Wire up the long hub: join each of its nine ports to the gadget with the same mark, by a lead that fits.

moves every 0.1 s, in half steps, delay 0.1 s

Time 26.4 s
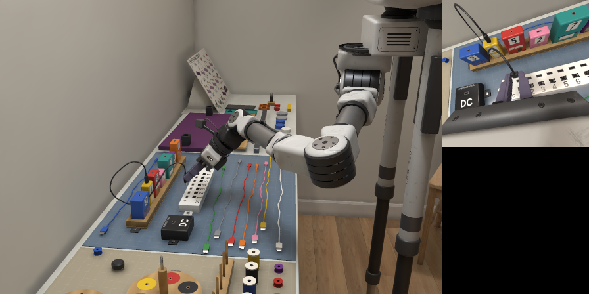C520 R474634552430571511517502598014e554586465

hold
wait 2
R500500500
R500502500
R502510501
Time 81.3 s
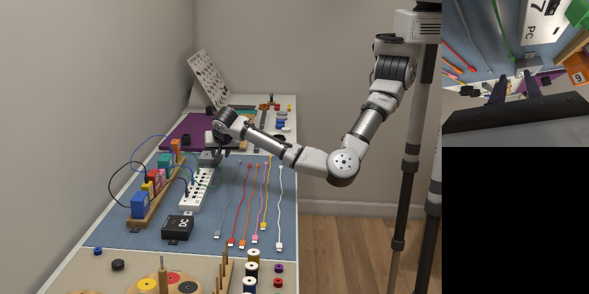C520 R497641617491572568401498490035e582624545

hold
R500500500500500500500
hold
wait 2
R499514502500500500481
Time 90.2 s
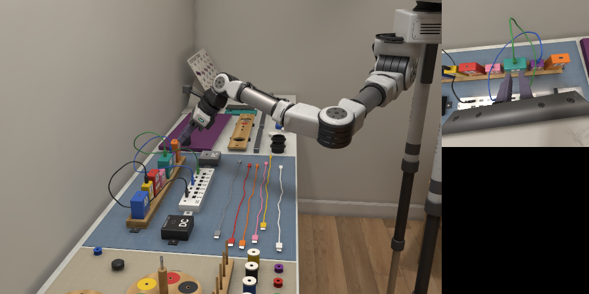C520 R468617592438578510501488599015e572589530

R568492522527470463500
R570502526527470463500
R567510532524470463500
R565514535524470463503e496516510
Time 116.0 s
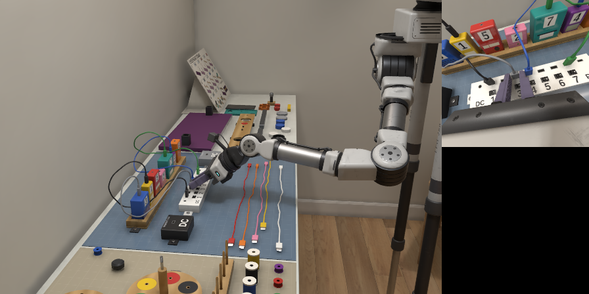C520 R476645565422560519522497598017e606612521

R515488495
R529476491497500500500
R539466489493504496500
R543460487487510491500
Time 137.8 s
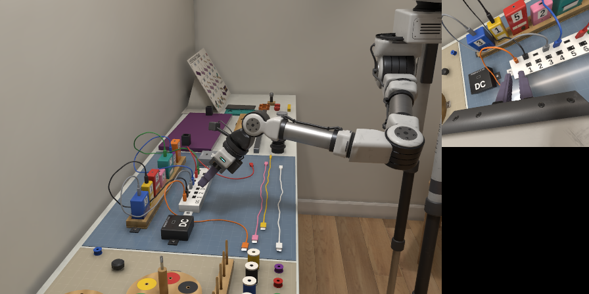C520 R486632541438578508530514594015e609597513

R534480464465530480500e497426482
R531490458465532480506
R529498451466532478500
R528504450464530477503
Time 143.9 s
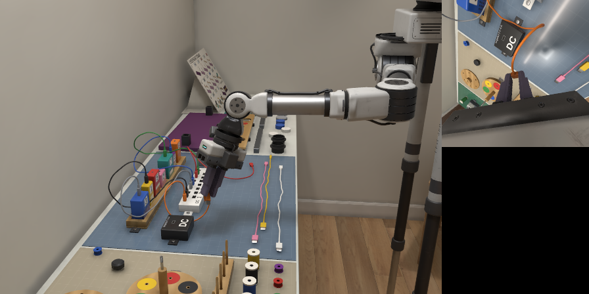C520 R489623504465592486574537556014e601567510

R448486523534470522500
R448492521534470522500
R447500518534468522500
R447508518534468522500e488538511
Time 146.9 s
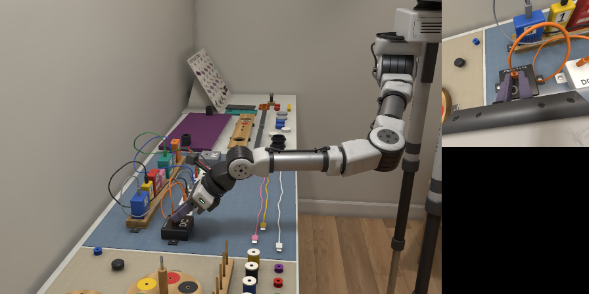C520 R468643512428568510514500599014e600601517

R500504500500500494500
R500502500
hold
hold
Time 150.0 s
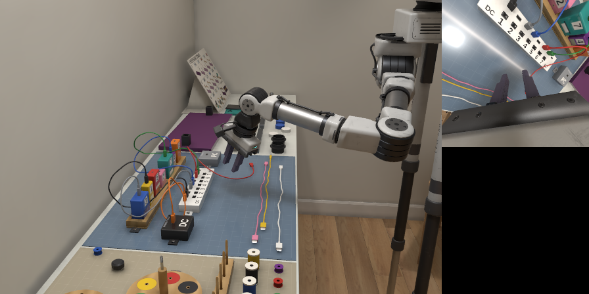C520 R506631568474592529433461563029e602593513

R540504606528468468500
R539504605528468468500e479532521
R539504605529466470500e483534522
R539502605529466470503e489542525
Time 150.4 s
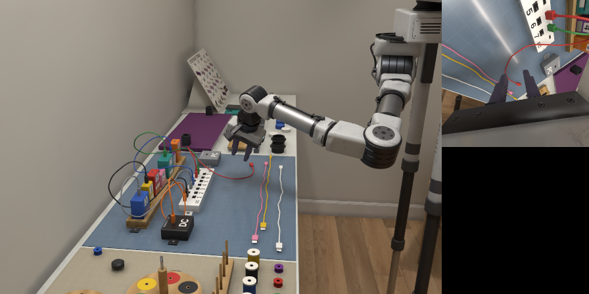C520 R515632591486589544412468536032e597599518

R537504604529468470500e491546529
R535508600528468471500e496550529
R530522582526470473500e508554528
R523534562524474476500e520556526
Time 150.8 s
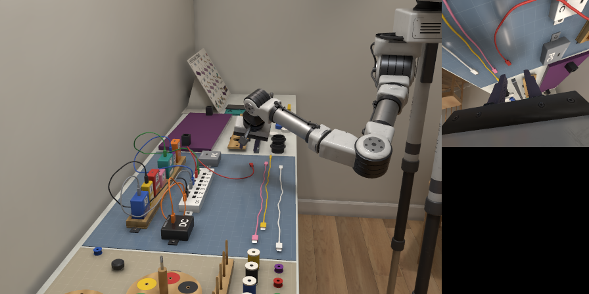C520 R523633616492579561401486505035e595611525

R514542536520478480500e528550522
R508542518515484486500
R503528505508492494500
hold
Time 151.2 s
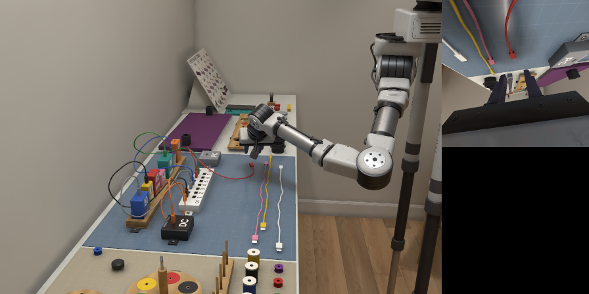C520 R526641623493572569400499490035e600619528

R498502499500500500500
hold
R498502499500500500483
R498512499
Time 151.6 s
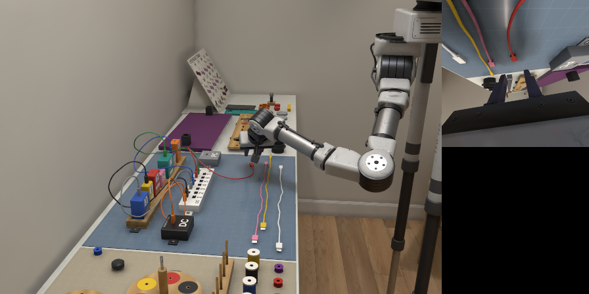C520 R526642623492571570401500489035e601620529

R497526500
R496532502498498499500
R497530500
R497526500
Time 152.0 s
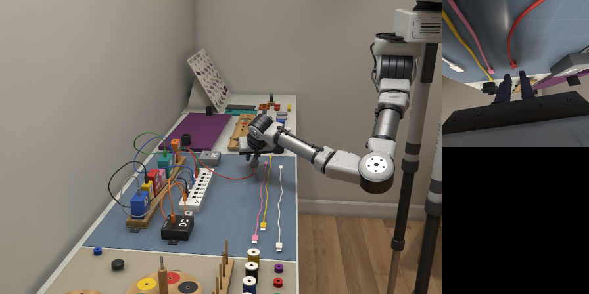C520 R525648623492571570401500488018e602622530

R498520499
R500518500
R500516500
R500510500
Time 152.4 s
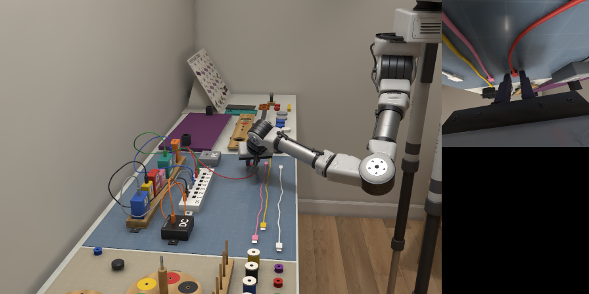C520 R525652623492571570401500488018e603624531

hold
R500504500500500500500
R500504500500500500482
hold
hold
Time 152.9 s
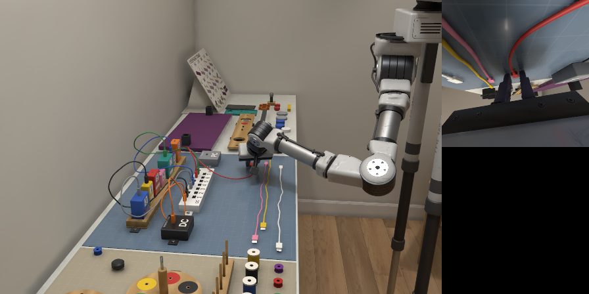C520 R525652623492571570401500488018e603624531

hold
hold
hold
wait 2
R497486500493506505500
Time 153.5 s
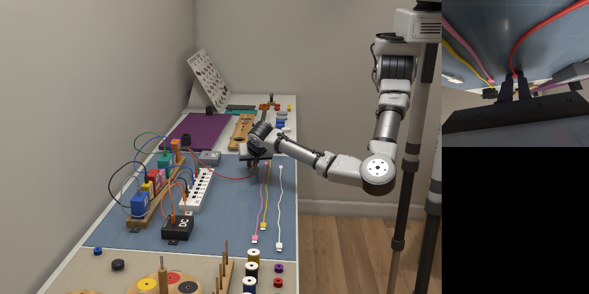C520 R525652623492571570401500488011e603624531

R493466499488512511500e468466485
R489442498481520518500e452446479
R485428495479526524500e442436481
R477426496475530529500e435428486
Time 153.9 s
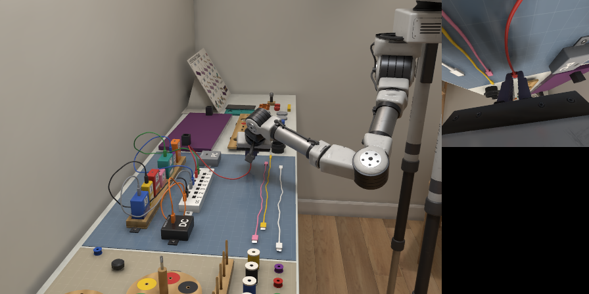C520 R523641622492578562401487503011e594614528

R469430497472532529500
R459440499472532529500
R451450502472532529500
R442458503471532530500
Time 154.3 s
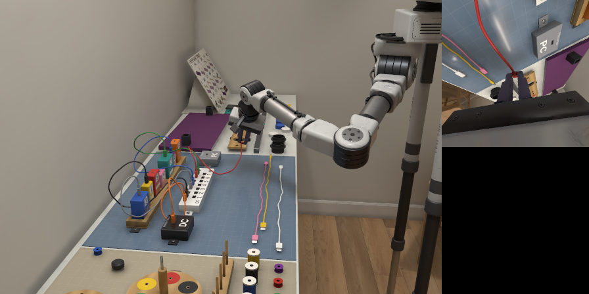C520 R516630622488586549408472527011e583602527

R436464503472532532500e443430520
R435468505474532530500
R435470505472532529500
R434470503471532530500
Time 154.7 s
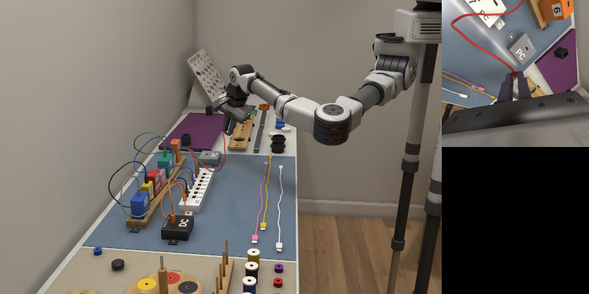C520 R502622622478591534425462554011e570588532

R432468505472532532500
R432470505472532532500e468452528
R432472505471532530500e471452528
R432478505471532530500e475456526
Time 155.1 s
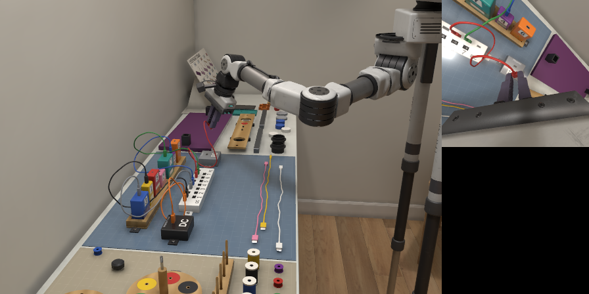C520 R488615623465591521450462578011e562577538

R431482506474532530500
R430486508474532530500
R430490508471532530500
R430496508471532530500e485478524
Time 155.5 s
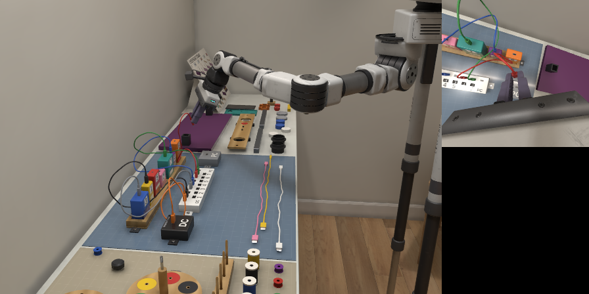C520 R473612624450585513478473594011e557570544

R434504509474532530500
R447516507475530529500
R464530505476528527500
R483538501482522521500
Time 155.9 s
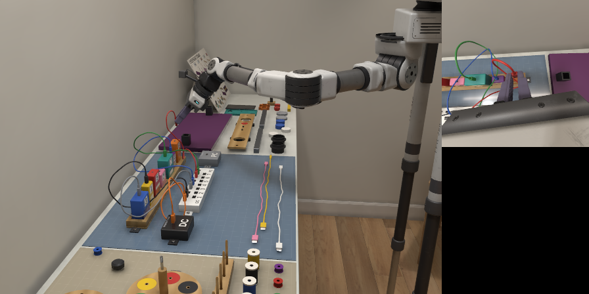C520 R460614626435575510505491599011e554568549

R498538499487516515500
R503526500493508508500
hold
R502500501500500500500
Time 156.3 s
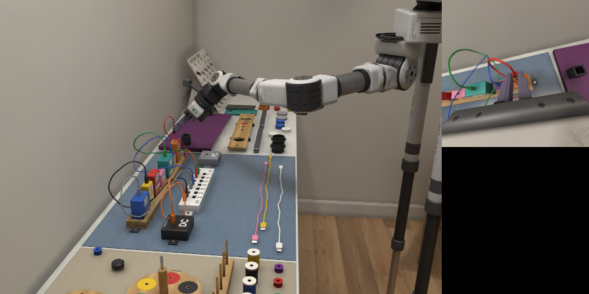C520 R459620626429570511515500599011e554572548

hold
R500502500e499496502
R498514499
R498524499
R500526500
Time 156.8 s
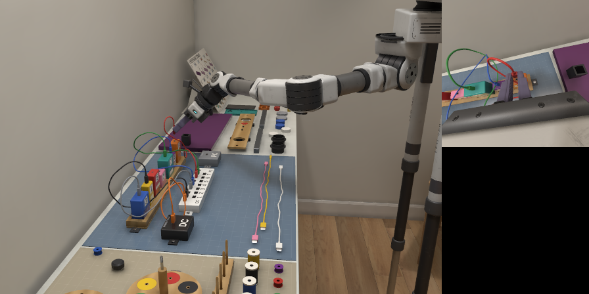C520 R459621626429570510515500599011e554572548

R500522500501498498500
R500520500
R500516500e500502500
R500512500
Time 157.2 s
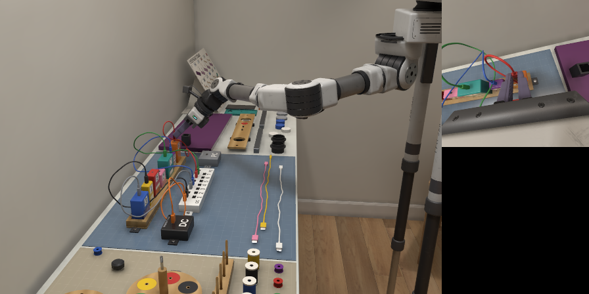C520 R459626626430570510514500599011e554575548

hold
hold
R500516500
R500524500
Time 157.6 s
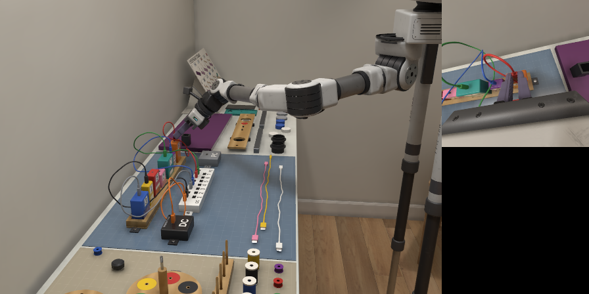C520 R459626626429570510514500599011e554575548

R500528500
R500532500500500494500
hold
R500530500
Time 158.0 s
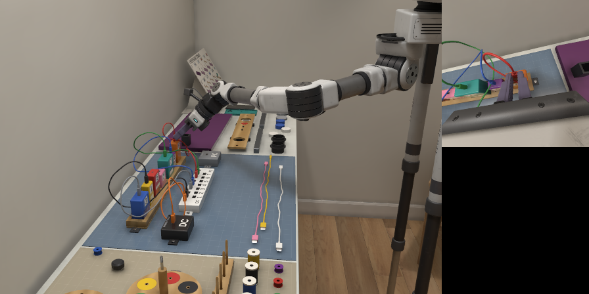C520 R459627626428569511514499599011e554576548

R500518500500500494500
R501504498498500496500
R501502498
hold
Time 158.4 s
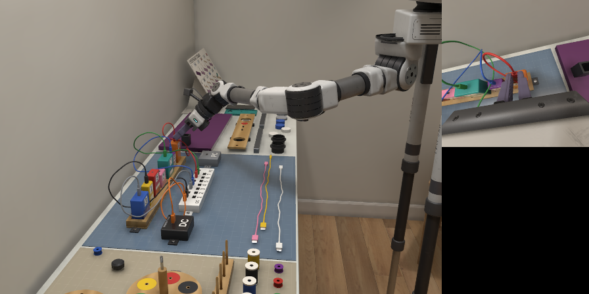C520 R459627626429569511514500599011e555576548

hold
R500502500500500500510
R500502500500500500506
hold
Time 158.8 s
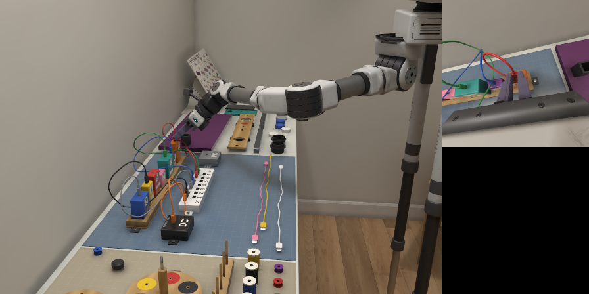C520 R459627626429569511514500599013e555576548

hold
hold
hold
R513488498
R528474495501498498500e507480485
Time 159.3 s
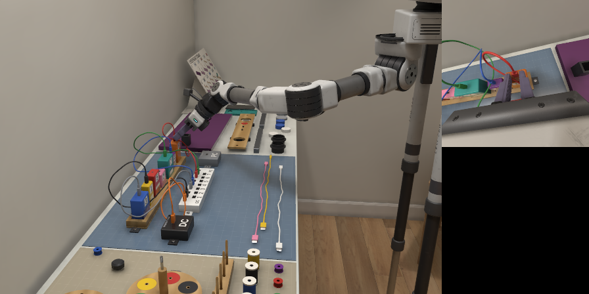C520 R459627626429570510514500599017e555576547

R541462493502494494500e511468478
R545456491506490487500
R552460492511482478500
R558460492516476472500
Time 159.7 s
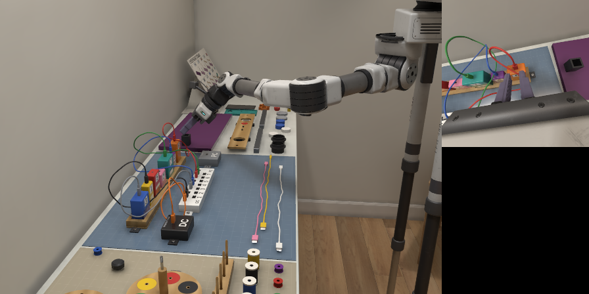C520 R467620625432572510510497599017e557571544

R562472493520472467500e506486490
R565484495520470465500e506492490
R566496497522468463500e504506495
R568504498522468463500e507514492
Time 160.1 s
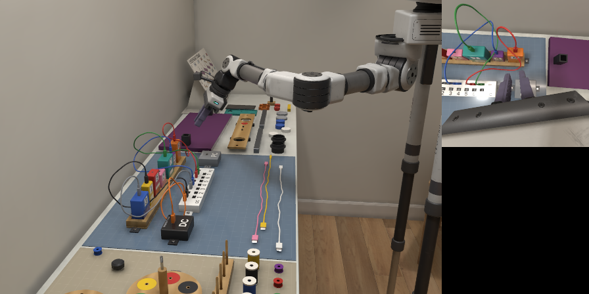C520 R480614623447585509489483598017e558568542

R568510498522468463500e508520491
R569516499520470465503e509522489
R568516501520470465500e513526485
R567518500520470465506e515534486
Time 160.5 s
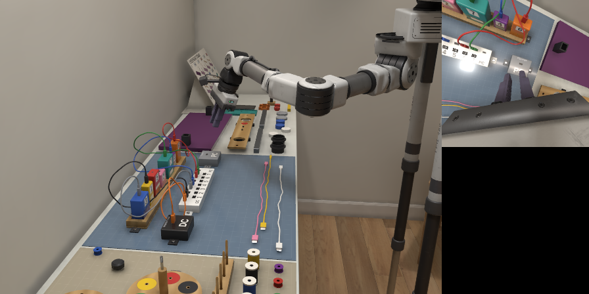C520 R494616623469594513461474588017e560572540

R567522500522470463500e519540485
R567524500522470463504e524538478
R567524500520470465500
R565524501520470465503
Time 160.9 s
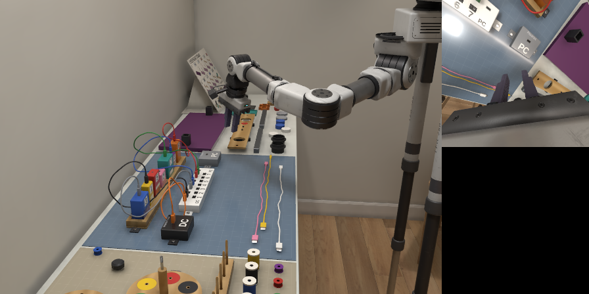C520 R511621623492596526433476570027e566582534

R564524503520470465500
R564524503520470465503
R562524501520470465500
R560526502523470464503e552556479
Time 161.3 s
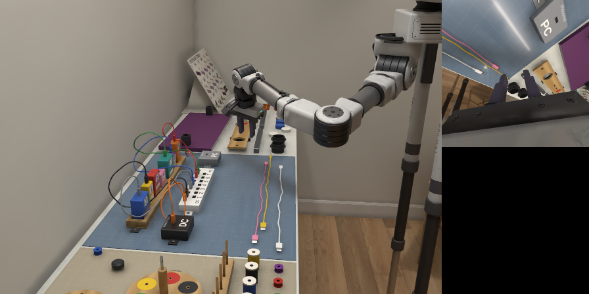C520 R523625624507592538416485552033e572591531

R554530502523470464500
R548536502520470465500
R536544502518472468500
R523546501518474470500
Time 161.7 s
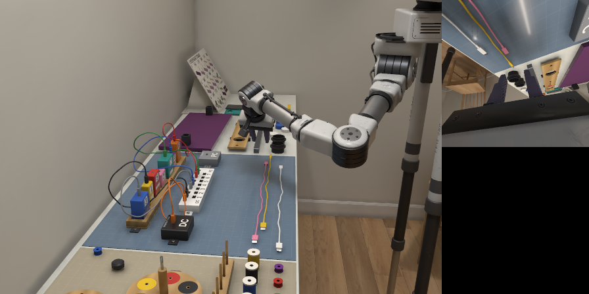C520 R534632624519581556405501530036e584604528

R513542501515480476500
R508532499510486482500
R504518498505492491500
hold
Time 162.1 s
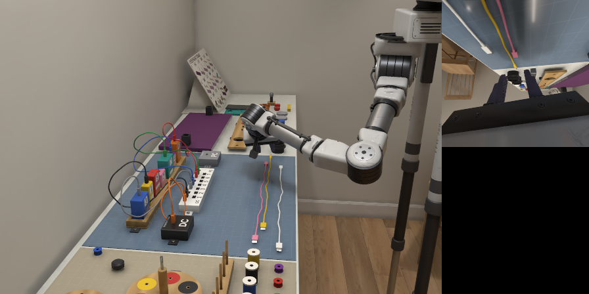C520 R538640625523570567403516517036e593614528

hold
hold
R499514502498500499483
R499528502
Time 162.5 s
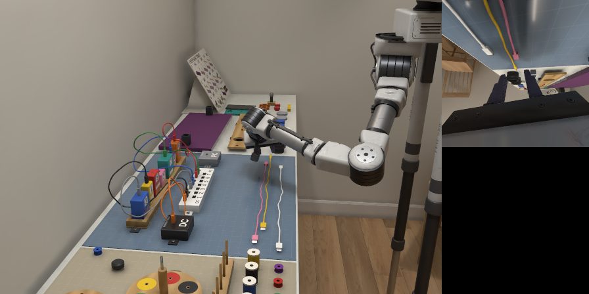C520 R538641624523569568403517515036e594615528

R499534502
R499530502499498502500e504506501
R499526502
R500522500
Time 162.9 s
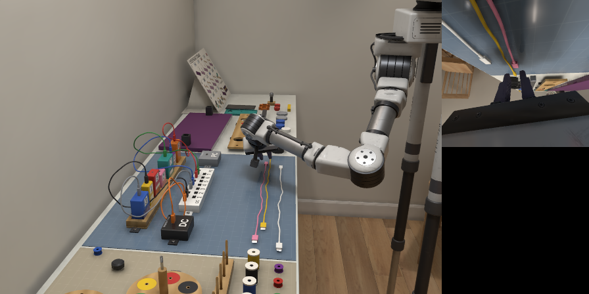C520 R538647625523570568403518515019e595617529

R500520500
R500516500
R500510500
hold
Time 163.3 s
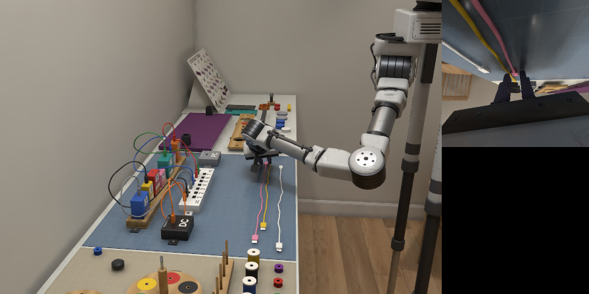C520 R538652625522570568403517514019e596618530

hold
R500504500498500499481
hold
hold
hold
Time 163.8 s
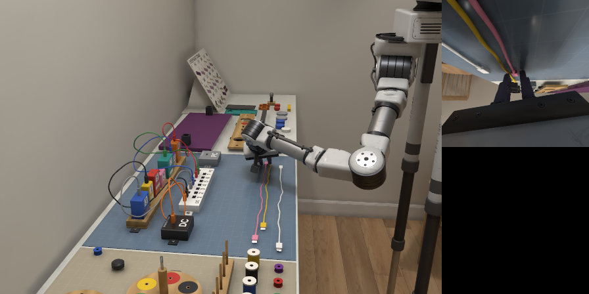C520 R538652625522570568403517514016e596618530

hold
hold
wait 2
R496480499496506507500
R490456494491512513500
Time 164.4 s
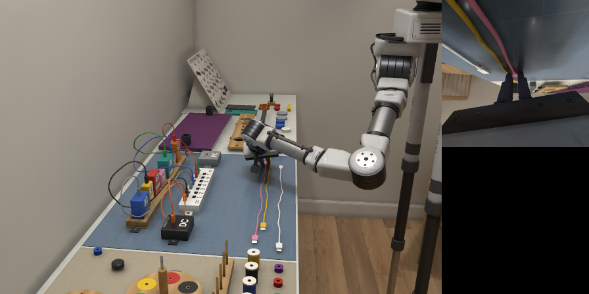C520 R538652625522570568403517514011e596618530

R484428488487520521500
R475412483485524527500e447426485
R460416473481528531500
R446432461480530533500
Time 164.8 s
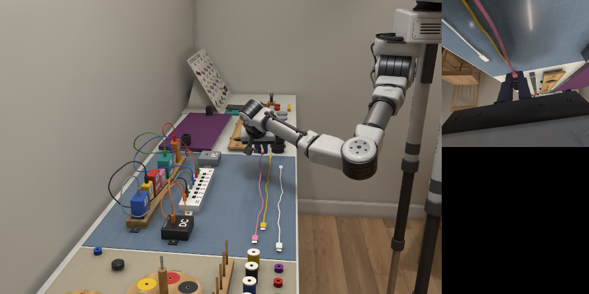C520 R533636622519580556404503528011e584603527

R433454452480532535500
R424468444478532537500
R419476440478532537500e474442499
R418478439478532537500e481446497
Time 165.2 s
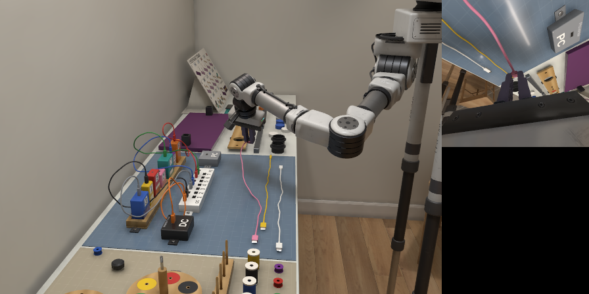C520 R521627613510590541413487548011e578593527

R418478439478532537500e482450500
R416476441478532537500e489460498
R416474441478530537500e491460498
R416474441478530537500
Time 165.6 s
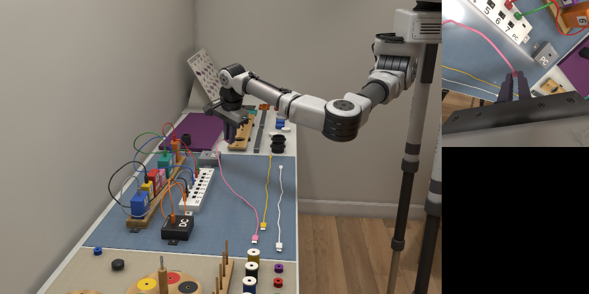C520 R503622599493596526433476570011e574583526

R418474442477532536500
R417474443478532537500
R414478446478532537500e500480497
R413482448478532537500e498484499
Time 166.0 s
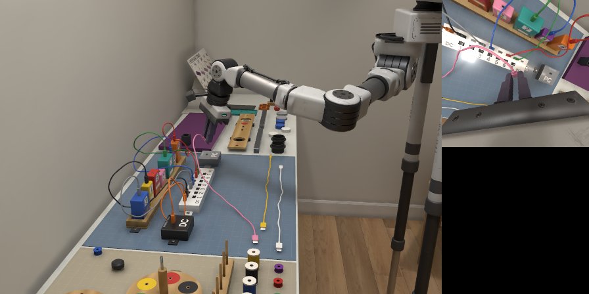C520 R483616585469594513461475589011e573576526

R409490455478532537500e493496505
R407498464478530537500e495506506
R407508472478530537500e491514511
R413520478480532535500e495522509
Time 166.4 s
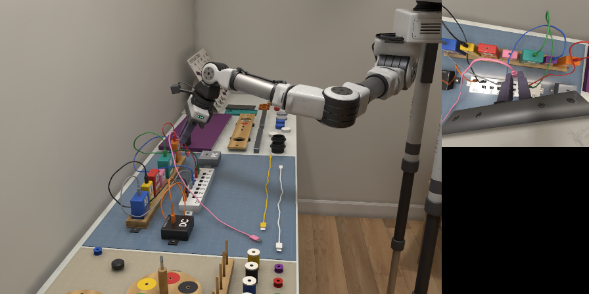C520 R466614577451587509486482597011e572575527

R435536483482528532500
R460550491486522528500
R483554498489518522500
R497550500491514516500
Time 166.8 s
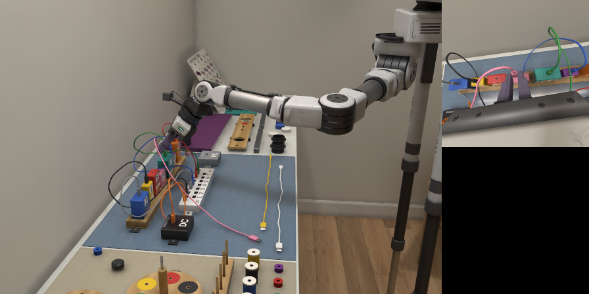C520 R452620573434574509509495600011e572581528

R502530501495508509500
R502512501
hold
hold
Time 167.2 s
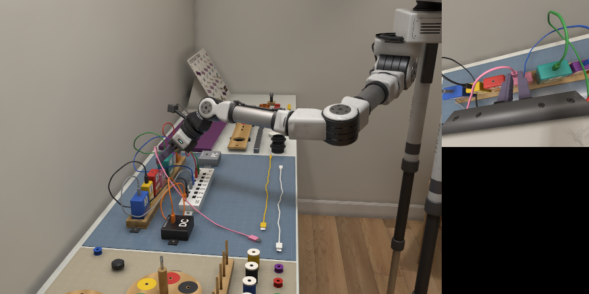C520 R452627573429570511515501599011e575587527

R497514500500502500500
R497526503500504500500e502506501
R498526509500504500500
R500518516500504500500
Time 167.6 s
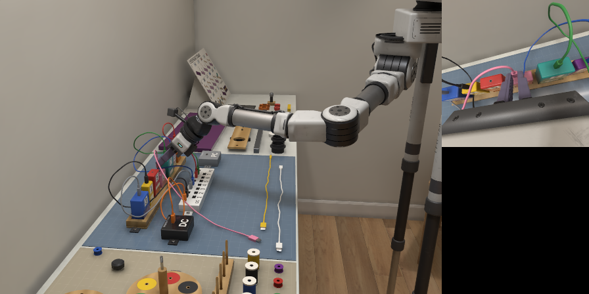C520 R451631573429570512517501598011e574588528

R504510522
R505504525
R505500528
R503500527
